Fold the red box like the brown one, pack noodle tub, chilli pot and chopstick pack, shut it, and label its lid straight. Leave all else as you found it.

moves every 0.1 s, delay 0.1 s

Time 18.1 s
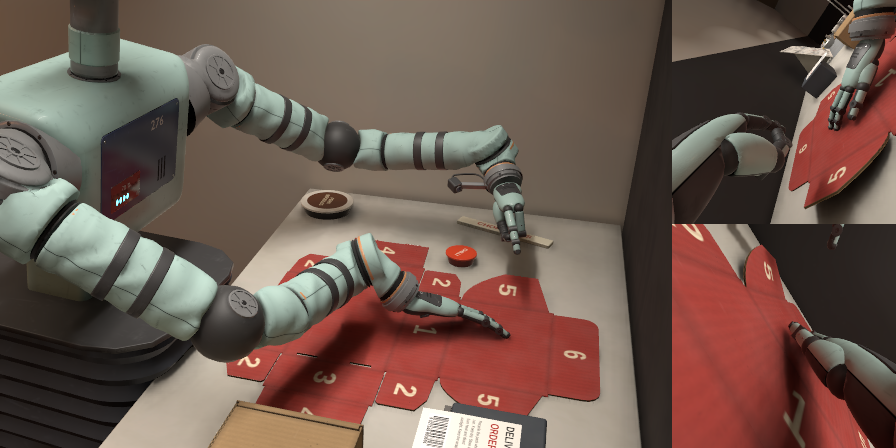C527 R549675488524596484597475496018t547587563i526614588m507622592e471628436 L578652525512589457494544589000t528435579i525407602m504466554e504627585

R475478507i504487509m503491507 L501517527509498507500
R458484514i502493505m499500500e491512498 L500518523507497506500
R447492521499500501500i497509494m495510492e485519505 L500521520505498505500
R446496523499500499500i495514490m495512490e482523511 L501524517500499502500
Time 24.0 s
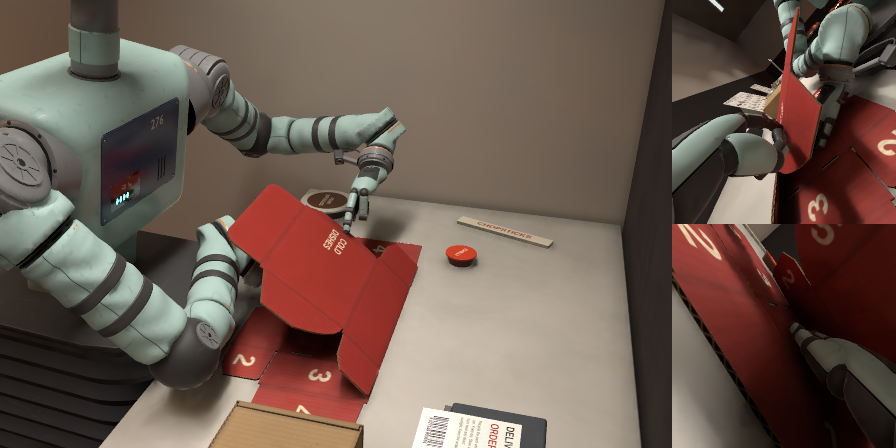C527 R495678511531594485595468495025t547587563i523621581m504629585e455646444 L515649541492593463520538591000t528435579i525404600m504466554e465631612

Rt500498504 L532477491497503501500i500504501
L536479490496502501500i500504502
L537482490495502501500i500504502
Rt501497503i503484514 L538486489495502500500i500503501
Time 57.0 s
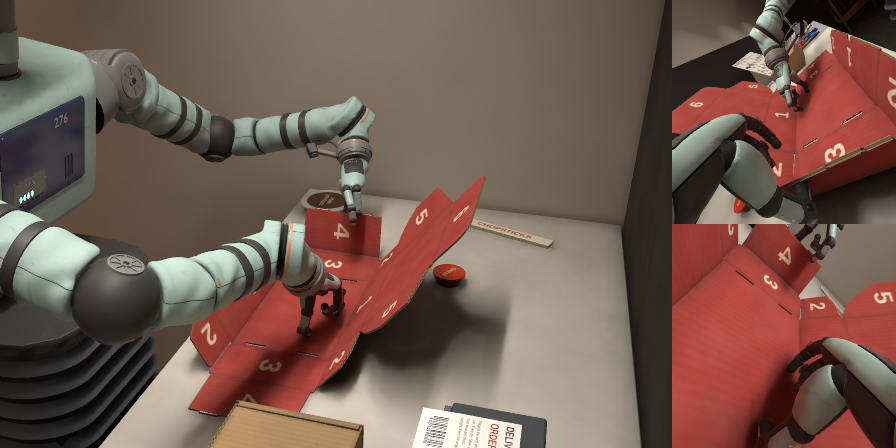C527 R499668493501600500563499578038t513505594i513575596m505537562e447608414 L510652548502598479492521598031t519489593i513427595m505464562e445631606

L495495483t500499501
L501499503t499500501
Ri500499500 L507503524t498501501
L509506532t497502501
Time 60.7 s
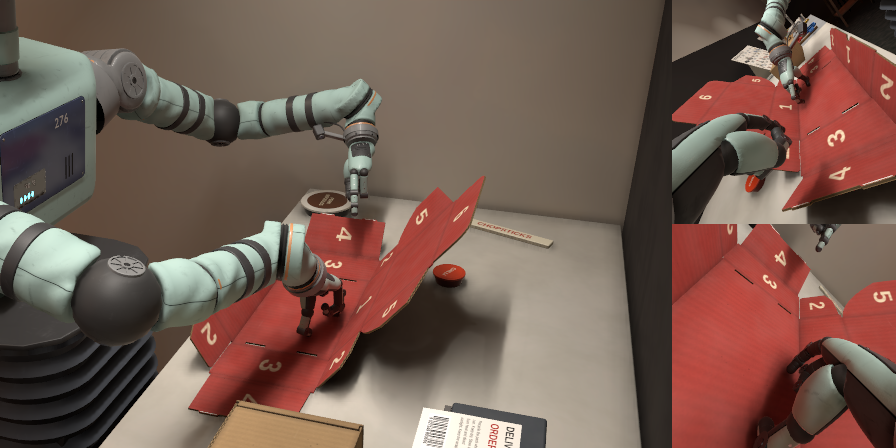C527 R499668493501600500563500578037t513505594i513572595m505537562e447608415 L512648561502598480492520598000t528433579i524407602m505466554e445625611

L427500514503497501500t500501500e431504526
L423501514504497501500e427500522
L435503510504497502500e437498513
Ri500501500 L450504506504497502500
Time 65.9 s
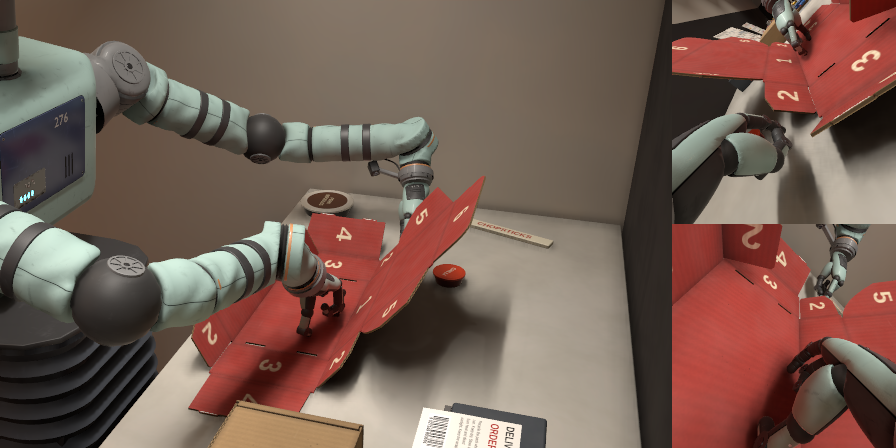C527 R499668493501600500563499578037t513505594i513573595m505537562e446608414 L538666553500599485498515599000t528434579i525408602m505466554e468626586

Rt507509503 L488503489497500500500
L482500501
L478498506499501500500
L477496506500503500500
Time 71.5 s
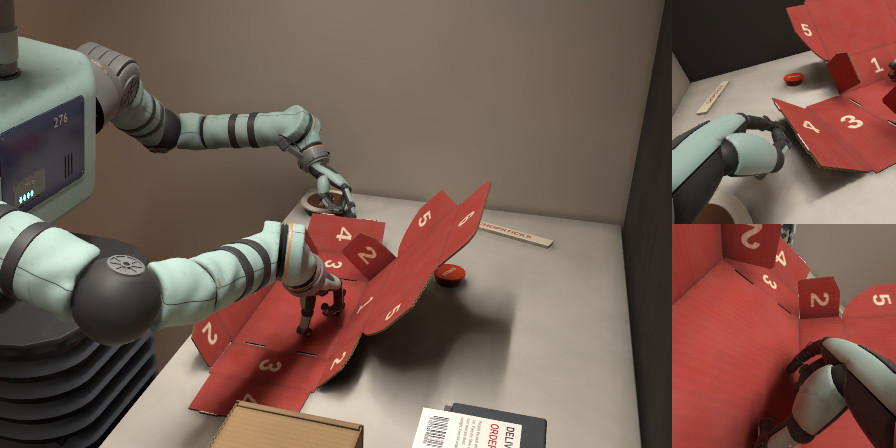C527 R499668493501600500563499577037t512505594i513573595m505537562e447608415 L500663575483583446404500529000t528434579i524408602m505466554e414632617

hold
hold
L497501489
L494504479
L494506478
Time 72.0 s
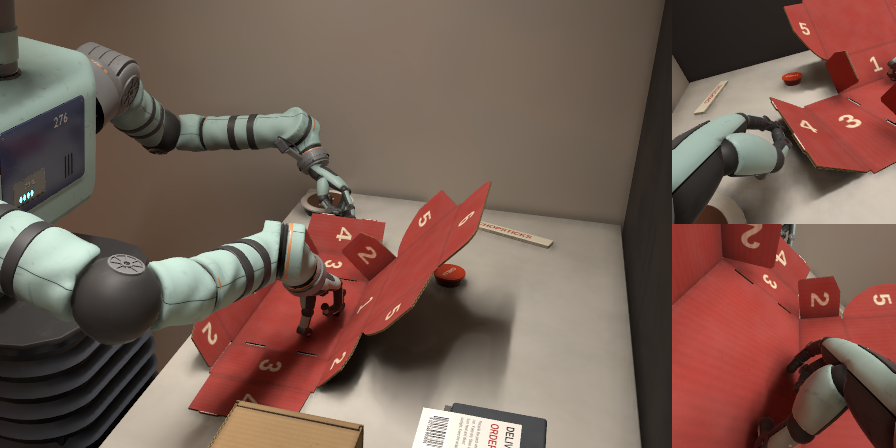C527 R499668493501600500563500577037t512505594i513573595m505537562e447608415 L499663571483583446404499529000t528434579i524408602m505466554e413633616

L495506480
Ri499500500 L496508483
L497508486
L497501489
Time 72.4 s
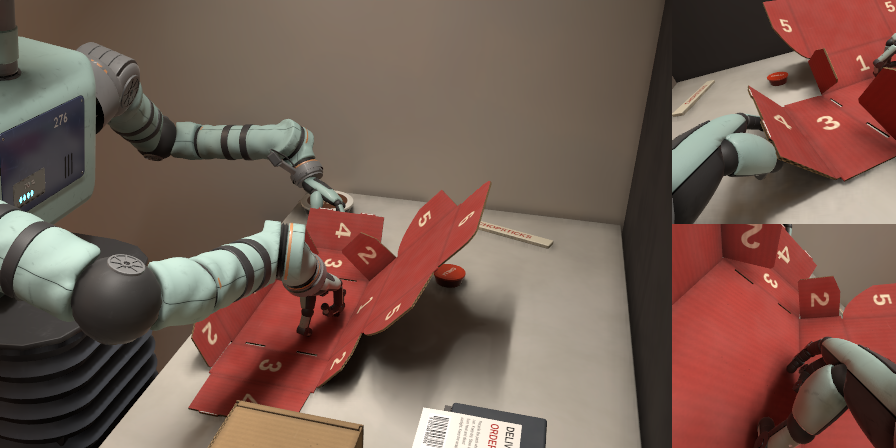C527 R499668493501600500563500578037t512505594i512573595m505537562e447608415 L497667563483583446404500529000t527434579i524408602m505466554e412636614

L498494491
Ri500500501 L498486491e501498502
L498481491500501499500
Ri501500501 L500485494501510495500
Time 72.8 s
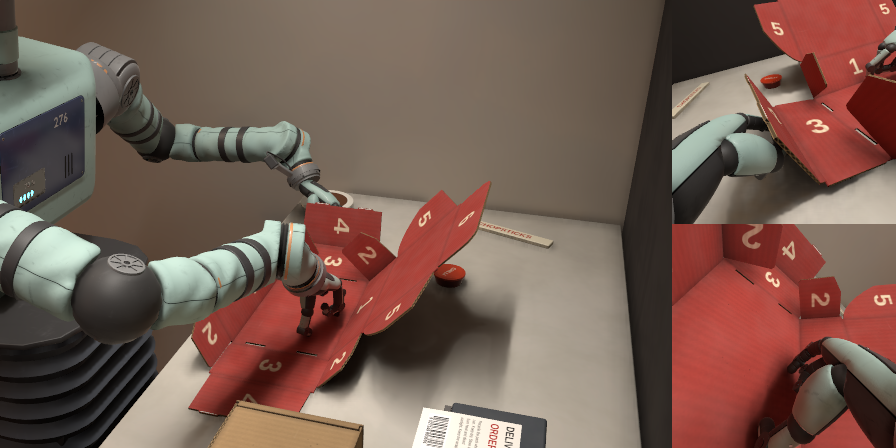C527 R499668493501600500563500578038t512504594i512573595m505537562e447608415 L496662559484583446404500529000t527434579i522408602m505466554e413634615

L503489497502520491500t500501501
Ri501501500 L505491499502524490500i503500500
L505492499501525489500
L504492498502526489500i504501500e521501495
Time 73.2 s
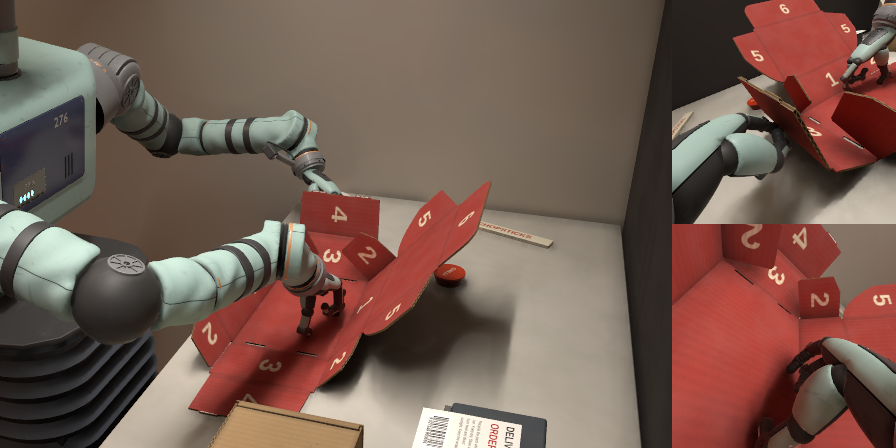C527 R499668493501600500563500577038t512504594i513573595m505537562e447608415 L497658559481587454420513558000t527435580i521406601m505466554e419633615

L504492496502526489500e523500495
L505493494502525489500i504503501
L505493493503525489500i504505501
L505493493503525489500i505506502
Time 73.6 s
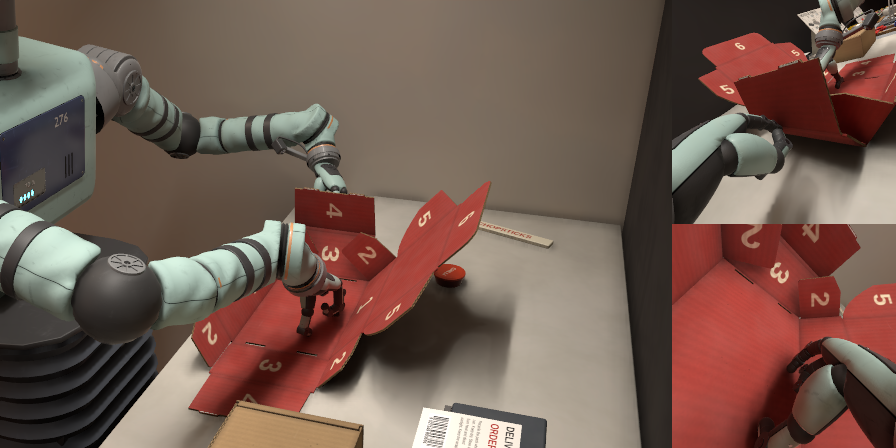C527 R499668493501600499563500577038t512504594i513573595m505537562e447608415 L499655557481591464449522583000t527435580i523404600m505466554e430632613

Ri500501501 L505493492503525489500
L506493490503525488500
L507493488502525488500i503505502
L507493485502525489500i502505502
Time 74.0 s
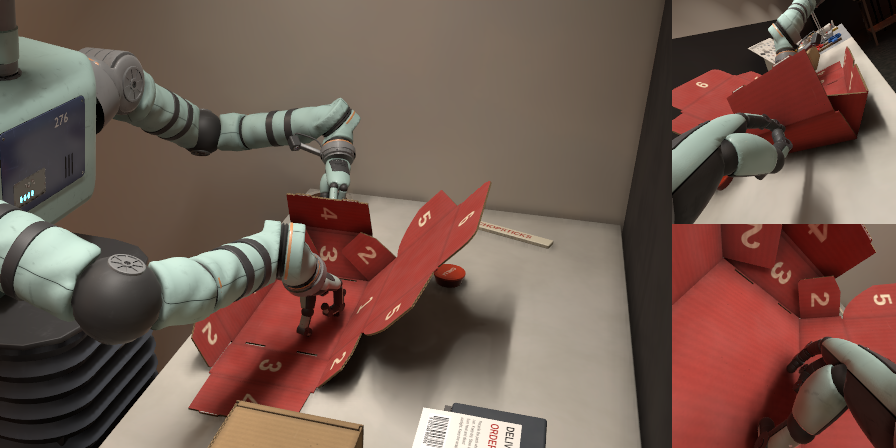C527 R499668493501600500563500577038t512505594i513573595m505537562e447608415 L502652553486595473487526596000t527435580i526408602m505466554e441630610

Ri499501501 L506493484503525489500
L505494483503522490500e524497486
L503495481502518492500i501501500e520500485
L499499478501511495500
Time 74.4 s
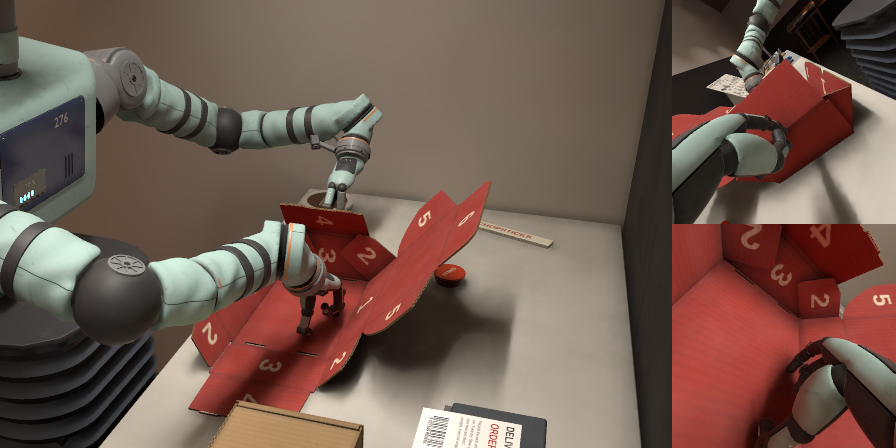C527 R499668493501600500563499578038t512505594i513573596m505537562e446608415 L504650546492598479523522595000t527435580i526412603m505466554e451628604

L496503477500505498500i500498499
L494506476500502499500i500497499
L494506479i500497499
Ri500501500 L500500498i499496499
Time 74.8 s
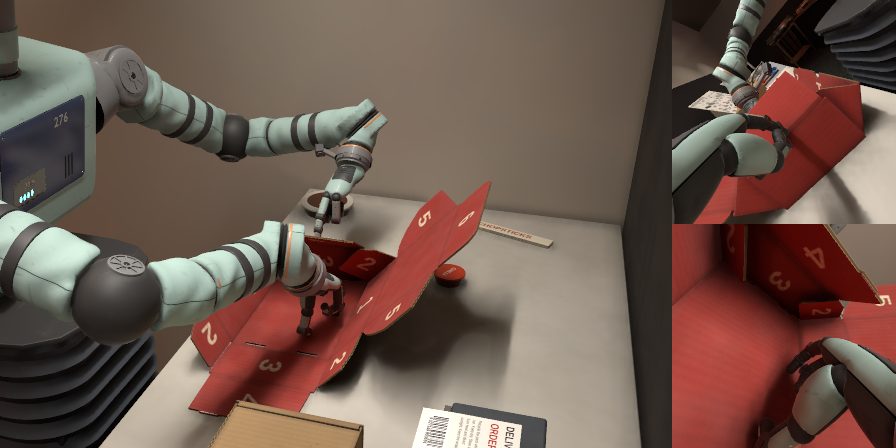C527 R499668493501600500563499578038t512504594i512573596m505537562e446608415 L502650537493598479529522593000t527435580i526417604m505466554e453631600

L505497517501498501500i499493498
L505495527500492503500i499493498
L502496531499486506500i499494498
L500499528499482508500i499495498e481500515
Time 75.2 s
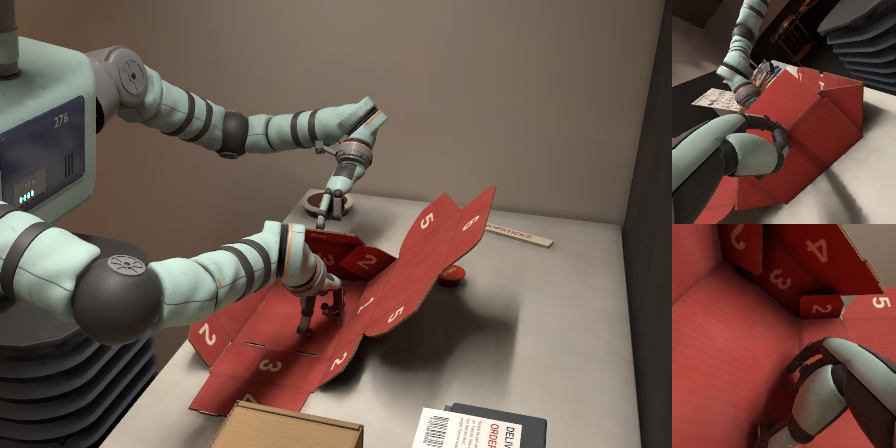C527 R499668493501600500563499578037t512505594i513573595m505537562e447608415 L503649545491597478520523595000t527435580i524410602m505466554e450627605

L498500522499480509500i499495499e480502512
L496500517499479510500e478501512
L496500515499478510500
L495500514498478510500i501501500
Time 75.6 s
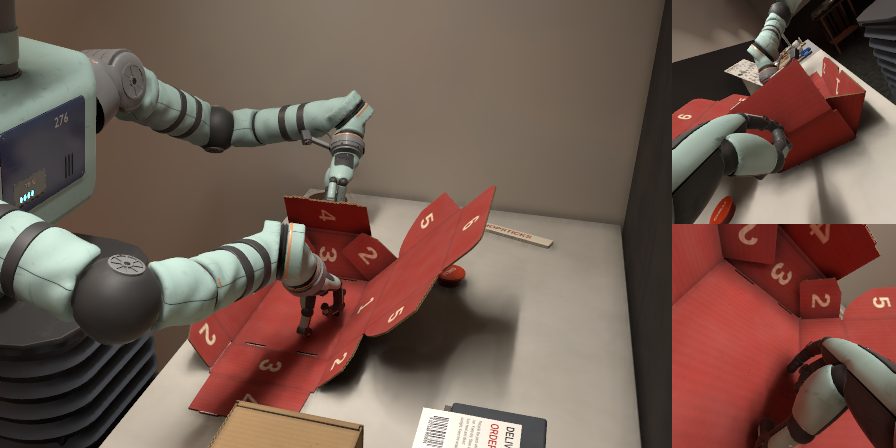C527 R499668493501600500563500578037t512505594i513573595m505537562e447608415 L502649554485595473487525596000t527435580i523404601m505466554e440628611

L495498515498478511500i501503501
L497492517498478511500
L499487518498480509500i500502501
Ri499500500 L500490511499488505500
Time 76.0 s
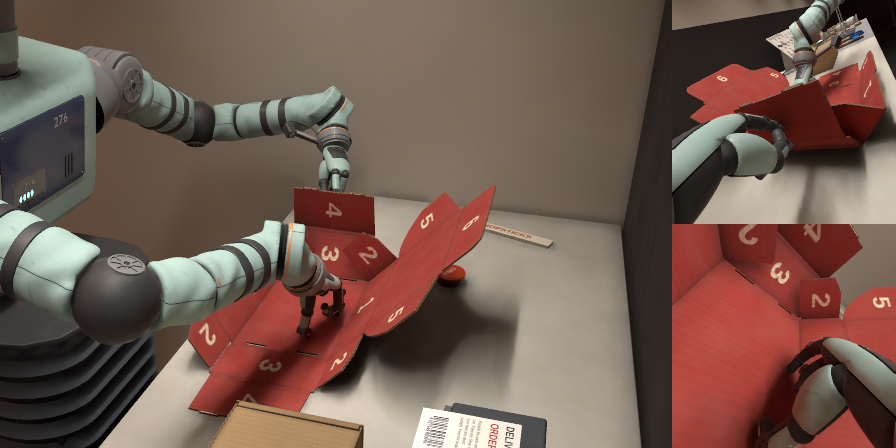C527 R499668493501600500563500578037t512505594i513573595m505537562e447608415 L500647561481592465451522584000t527435580i524407602m505466554e430625617

Rt506509503 L500497503500497502500i500501500
hold
Ri500500501
hold
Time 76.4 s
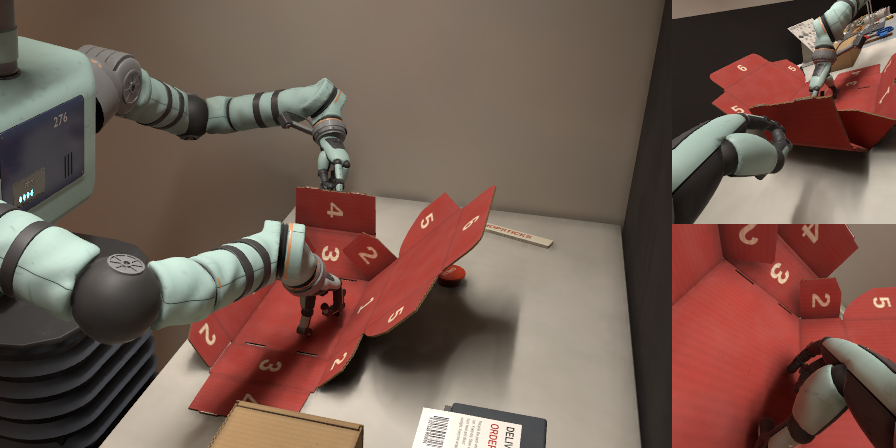C527 R499668493501600500563500578037t512505594i512573595m505537562e447608415 L500645563480591463445521581000t527435580i524408602m505466554e430624618

Lt500505506i498500500
Lt498523520i495501501m500499503
Lt492548526i492502502m500499506
Lt489562518i492503502m501499506
Lt488553505i494503501m501499505
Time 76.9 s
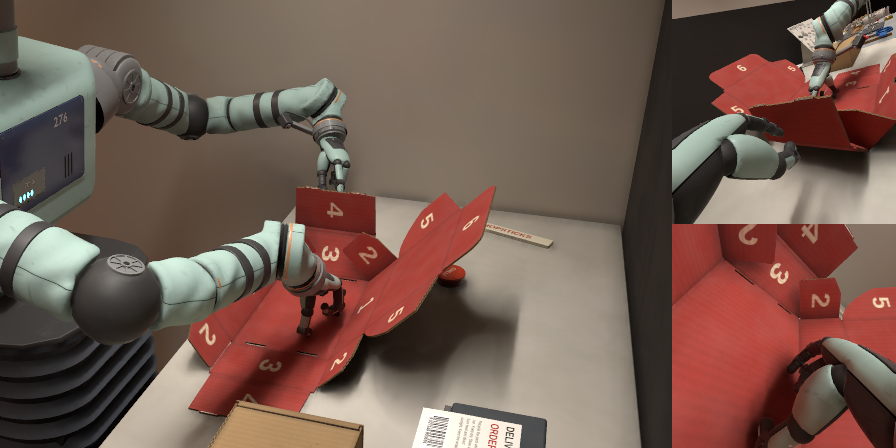C527 R499668493501600500563499578037t512505594i512573596m505537562e447608415 L500645563480591463445521581017t523466604i518408603m505465558e430624618

Ri501500500 Lt491533497m500498503
hold
Lt498506498m500499501
L500494500t499496501i499503501
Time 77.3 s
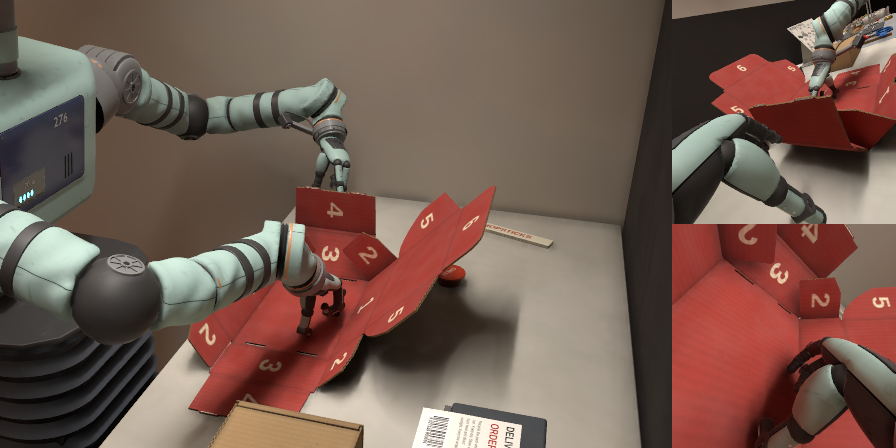C527 R499668493501600500563500577037t512505594i513573595m505537562e447608415 L500645563480591463445521581059t513509604i513413604m505464562e430624618

L500471497501499500500t500491499i499508499
L499449493503497499500t500488494i499512492e508473511
L497454485506495498500t501489492i500509493
L496470476510492497500t501488499i501508501m500500499
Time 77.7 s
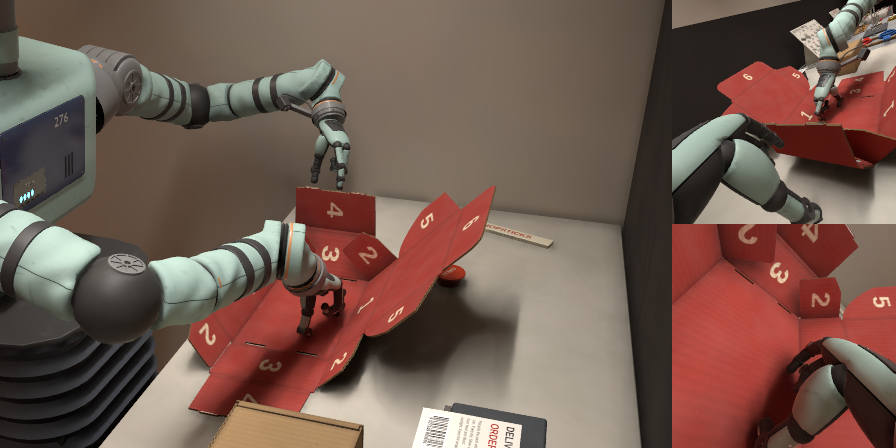C527 R499668493501600500563500577037t512505594i513573595m505537562e447608415 L500631561483592466443519580041t513498601i512425601m505463562e432615622

L494482459516487494500t500501499i500499498m500500501
L492490444520484492500t499499497i500502498m500500501e529456500
L491497446517486493500t500487496i501513497m500500499e538458492
L492503456511490495500t502474494i503525495m500500497e538474486
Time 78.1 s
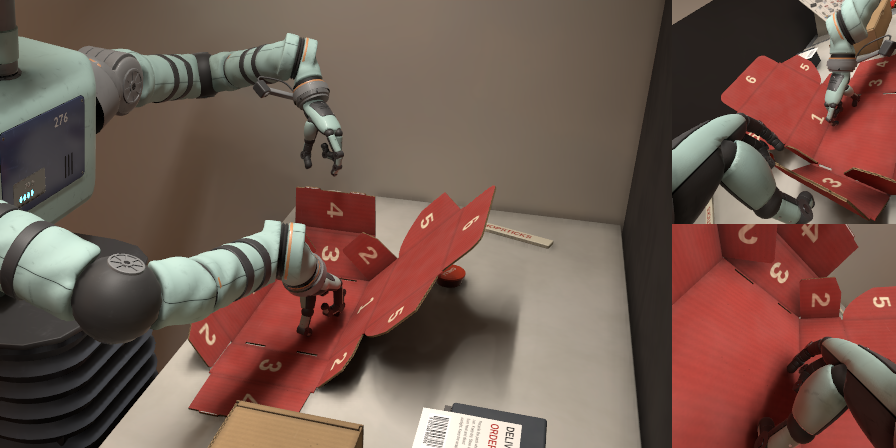C527 R499668493501600500563500577037t512505594i513573595m505537562e447608415 L496625540498600492428504569030t513490598i513431599m505463562e444597621

L493515464505494497500t500504498i500496498m499500500
L494528468t500511498i499491495m500500501
L494541471500500500500t499515498i498485498
L493552475501500500500t499508498i499493499
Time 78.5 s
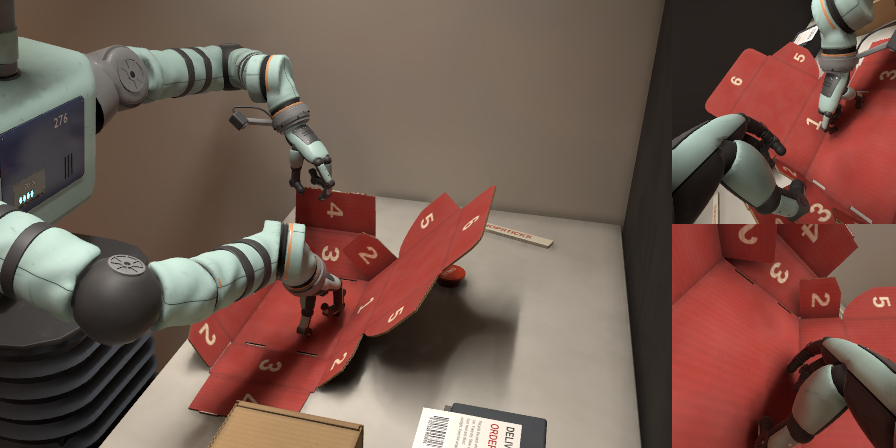C527 R499668493501600499563500577037t512505594i513574595m505537562e447608415 L493634527501600497424503565028t513489596i513433595m505463562e455605613

Ri500499501 L493563480501499499500e494557479
Rt505508503 L494567485501499499500t500502500e483557482
Rt505508502 L495551492
L498531498
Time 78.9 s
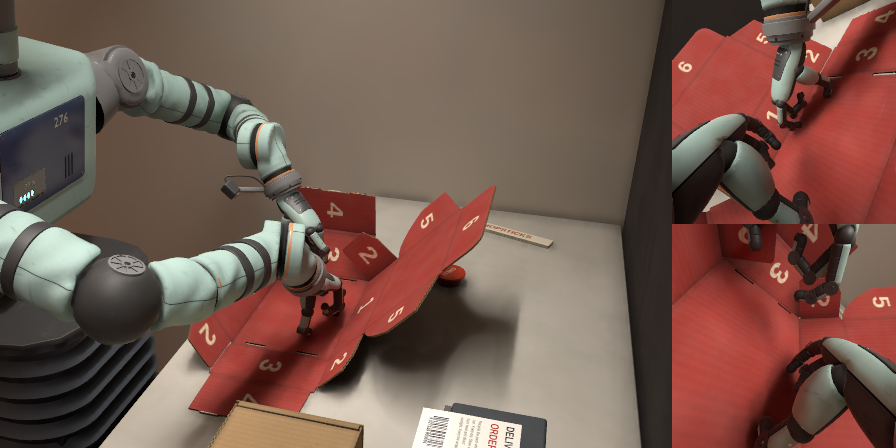C527 R499668493501600500563499577037t512505594i513573596m505537562e447608415 L490663518502600498423502564036t513494594i512427595m505463562e451627605

L500523501
R499509501 L501520501
R499501501 L501511501
R500491502i500498500 Lt501500502
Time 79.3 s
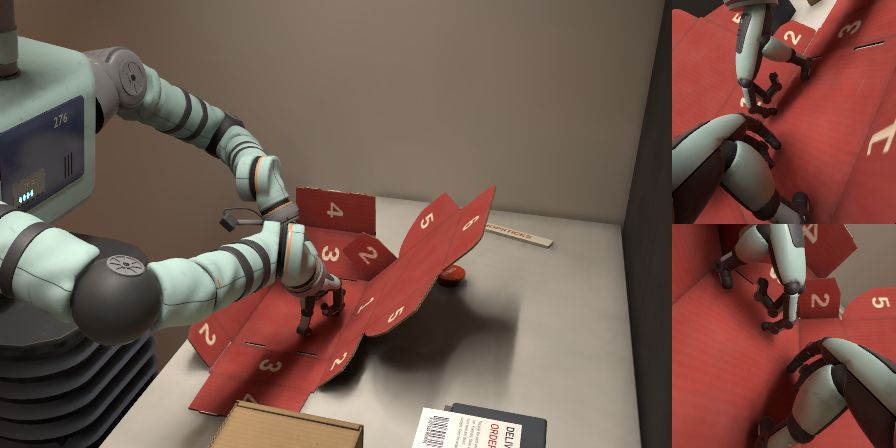C527 R498668493501600500563499578034t513509595i513573596m505537562e446608414 L489668518502600498423502564036t512494593i512427594m505463562e449630604

R501476502i500499499 L502510501
R501464500t498496499i500500499 Lt501501503
R500461500t496494499 Li500500501
R499463497501500500500t496494498i500501500e502474492 Lt500500504i500500502
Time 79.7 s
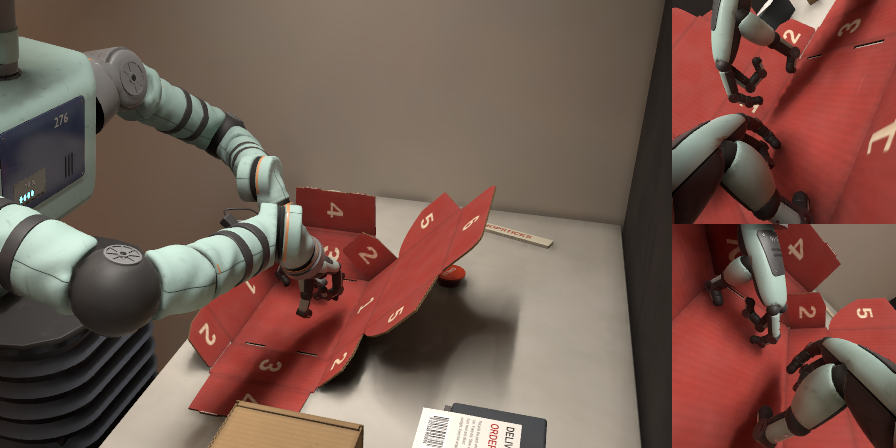C527 R498657494502600501563498577031t516510596i513572595m505537562e448600412 L490668518501600499423502564037t513495593i513427594m505463562e449630604

R492481479502501499500
R484501461504501497500
R480510453505501496500t500499500 Lt500500504
R480511451505501497500 Li500499502
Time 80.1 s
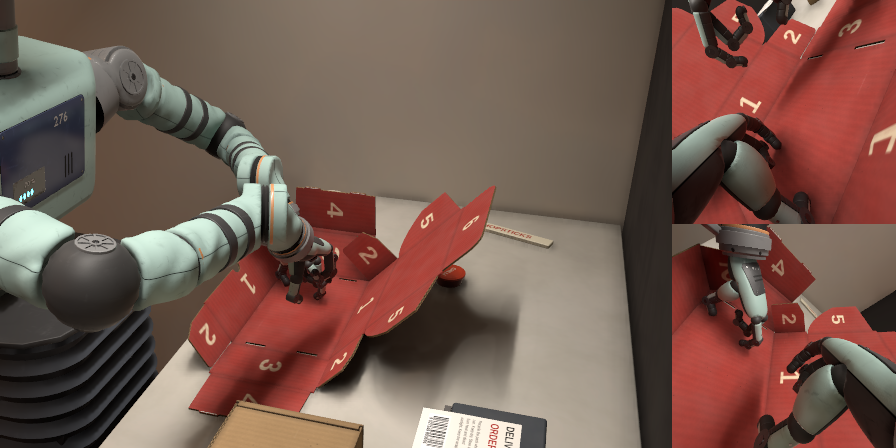C527 R492652480507600506564491576036t513506594i513573595m505537562e439599396 L490668518501600499423502564037t513495594i513428595m505463562e449630604

R480511452505501497500 Li500498502
R480511453504501497500 L500511502
R480512453504502497500 Lt501499504i500497501
R480512453504502497500 Lt501499504i500497501
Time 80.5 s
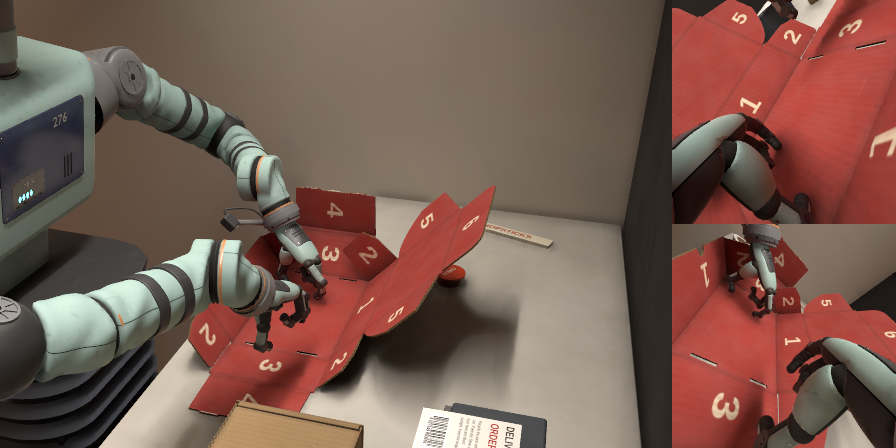C527 R483657458513598514565481574036t513506595i513573595m505537562e420602378 L490668518501600499423502564037t512495594i513428596m505463562e449630604

R480511453504501496500 Lt501498504i500496501
R482511457504501497500
R490512475
R498514493501500500500 Li500496500
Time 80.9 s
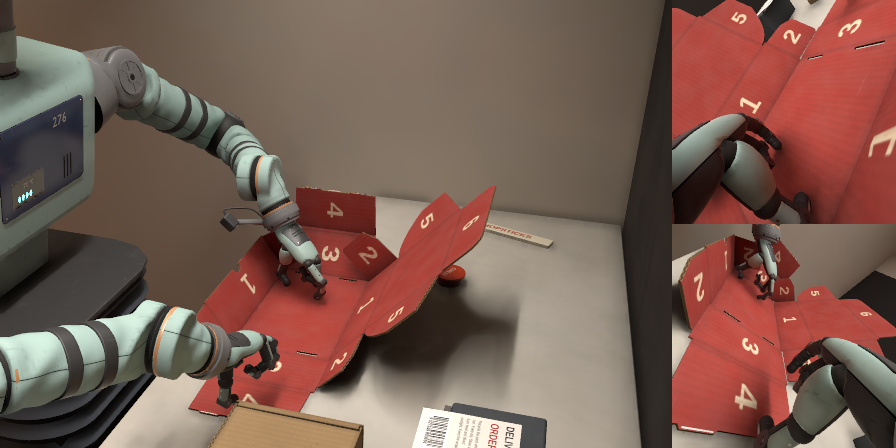C527 R475661442518597518565475571036t513506595i513573595m505537562e405598370 L490668518501600499423501564036t512494595i513428596m505463562e449629604

R501515501500500500500 Lt501499503
R502514502
R502508502
hold
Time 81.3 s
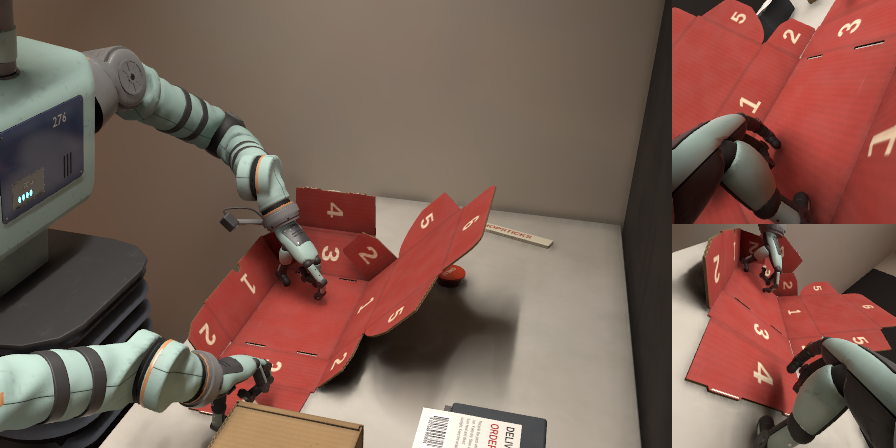C527 R475667441518597519565474571036t513506594i513573595m505537562e405602370 L490668518501600500423501564037t512494594i513426595m505463562e449629604

Lt502499503
hold
R502501502 Li500499500
R503502506t500499501
R504503510
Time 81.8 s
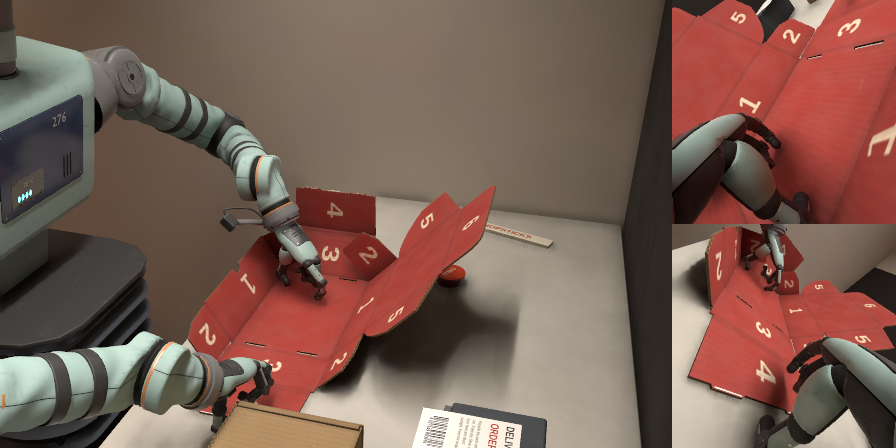C527 R475667442518597519565474571036t512506594i513573595m505537562e405603371 L490668518501600500423501564037t512494594i513426595m505463562e449629604

R504503511502500499500 Li500499501
R504502511504500497500
R502502508506500495500 Li500500501
R501502504507500494500t502499501
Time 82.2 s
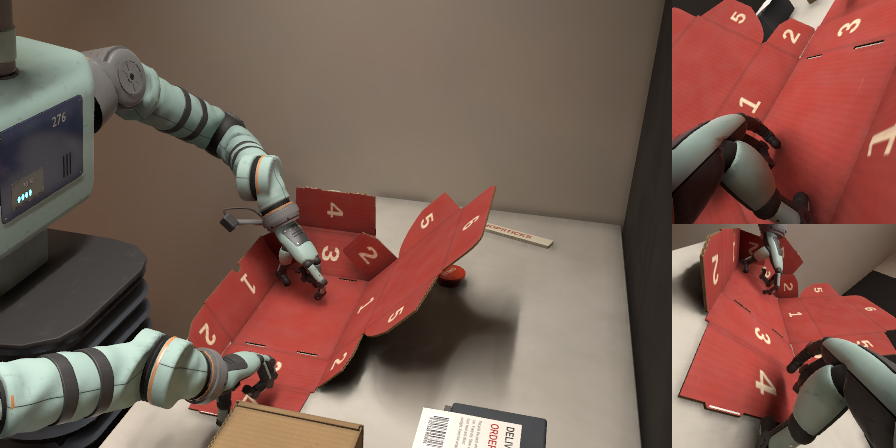C527 R476667445521595522564470571037t511505594i513573595m505537562e405606371 L490668518501600500423501564037t512494594i513426595m505463562e449629604

R502503503505500496500t504499502 Lt503499503
R502503504503500498500
R502502504504500497500t505499502
R502501504505501496500t505500502
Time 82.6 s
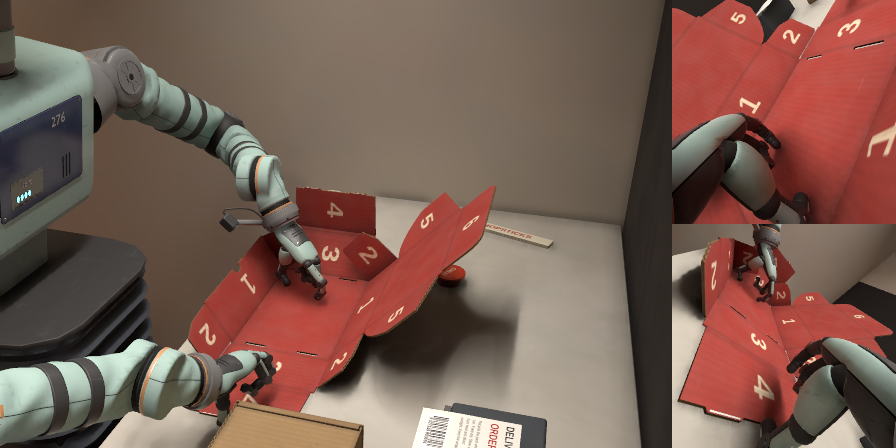C527 R476666446526593527562463569037t510505594i513573595m505537562e403606371 L490668518501600499423501564037t512495594i512426595m505463562e449629604

R502500503505501497500t506501502
R502499504504500497500 Lt504498503i501500500
R502497504504500497500t507502501
R501496504504500497500
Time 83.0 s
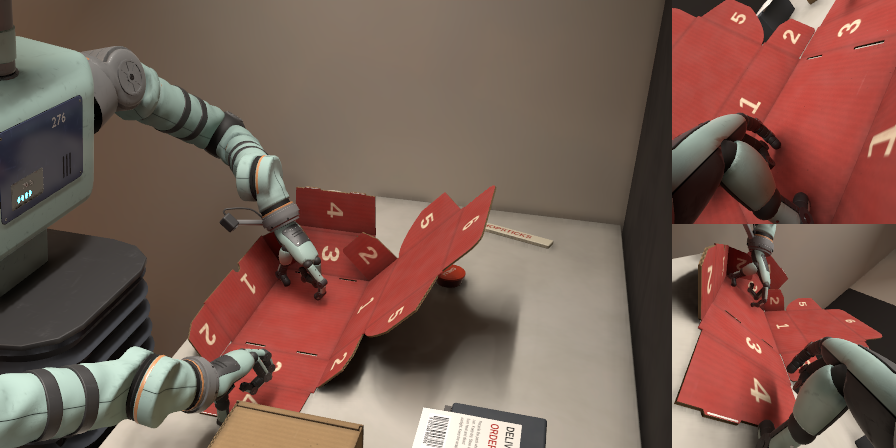C527 R476665446530590532560456567039t511503596i513573595m505537562e402606370 L490668518501600500423501564037t512495594i513426595m505463562e449629604

R501493504t507504500
R501491505t507505499 Lt503497503i500500501
R502490506t507506499
R502489508t507506498
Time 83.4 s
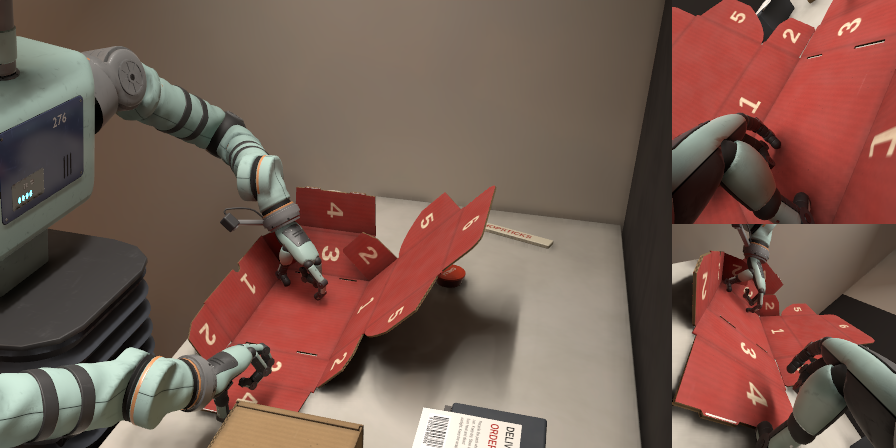C527 R476662446532589533559454566040t511502596i513573595m505537562e401605370 L490668518501600500423501564037t512495594i513427595m505463562e449629604

R504485513498500503500t507507498 Lt504496503
R506482518495500506500t508507498
R508483524492501509500t508507498 Li501500501
R509486528490501510500
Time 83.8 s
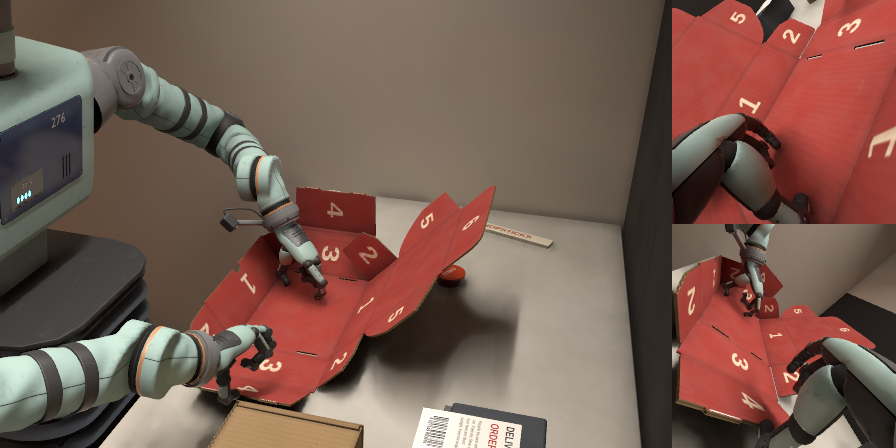C527 R477654450524594525563465570037t511505594i513573595m505537562e405605371 L490668518501600500423501564037t512495594i512427595m505463562e449629604

R509491529491501509500t509505499
R508496525493501507500t509504500 Lt505496503i501501501
R503500505t505502501 Lt504496503
R496503483t502501501
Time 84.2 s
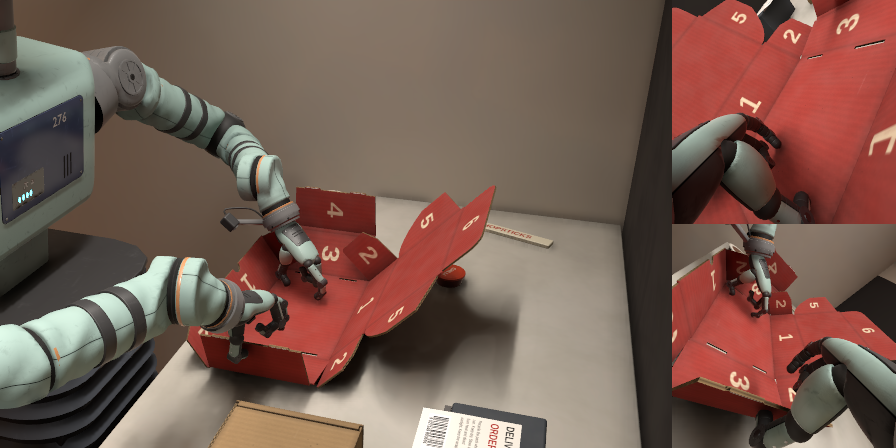C527 R480652459514598515566479573034t519508593i513573595m505537562e415604376 L490668518501600499423501564037t514495594i514426596m505463562e449629604

R493505473t500500501 Lt503495503i499501501
R494502474t498500501
R496489484t497499501 Lt503495503
R499478494t496499501 Li499502501
